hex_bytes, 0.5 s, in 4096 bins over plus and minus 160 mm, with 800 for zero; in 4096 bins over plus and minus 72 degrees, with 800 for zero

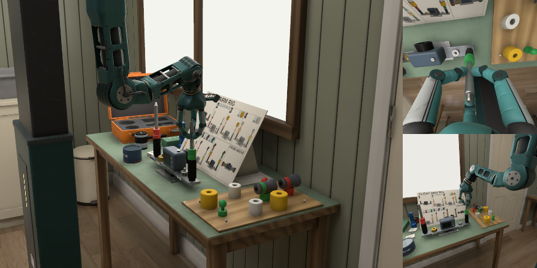R -33 447 1588, -1 100 -1, -13 -1 -99, 7, tips 0 -13 151, 10 6 151, -9 5 151. Base. Camera 635, 0 27 96, 100 0 0

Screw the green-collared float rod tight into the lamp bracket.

7FF7F87F78087F9946FFF8006B28D99A68E697364C8F4980800800800
